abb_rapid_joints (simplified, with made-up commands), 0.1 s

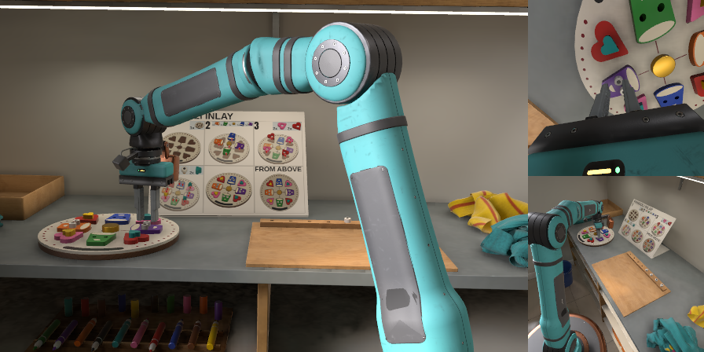R joints -71 14 93 0 73 61, 299 690 60, 0 0 -100, -17 98 0, 23. Camera -779 -64 404, 90 39 -19, 40 -92 2
MoveAbsJ [-70.9,14.1,93.1,0.0,72.7,61.0], v10, fine, tool0;
g_MoveTo 23.2;

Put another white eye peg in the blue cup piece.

MoveAbsJ [-67.2,11.3,96.1,0.0,72.4,57.3], v200, fine, tool0;
